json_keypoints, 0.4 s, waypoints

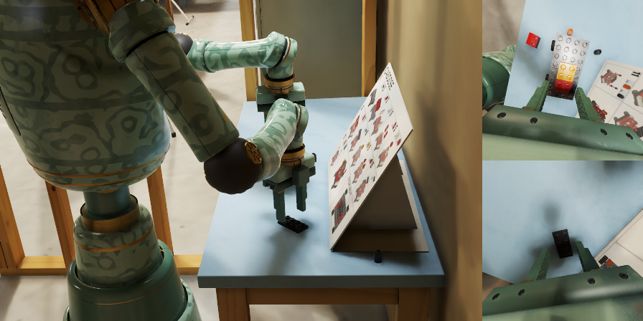R 357 -177 779, 0 0 -100, 96 30 0, 51. L 439 25 870, 5 12 -99, 94 -35 0, 51. Base. Camera -141 -1210 1440, 32 85 -42, 92 -39 -8
{"right": {"points": [356.7, -176.7, 898.5, 323.0, -187.3, 778.5, 390.4, -166.4, 778.5]}, "left": {"points": [433.5, 11.0, 988.9, 472.0, 12.5, 869.9, 405.8, 37.3, 869.8]}, "base": [0.0, 0.0, 0.000]}

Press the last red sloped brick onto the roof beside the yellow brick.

{"right": {"points": [357.2, -176.4, 899.2, 323.5, -187.0, 779.2, 391.0, -166.1, 779.2]}, "left": {"points": [424.6, 34.9, 1011.4, 460.7, 44.0, 891.9, 390.3, 49.9, 892.0]}, "base": [-0.2, -0.3, 0.000]}
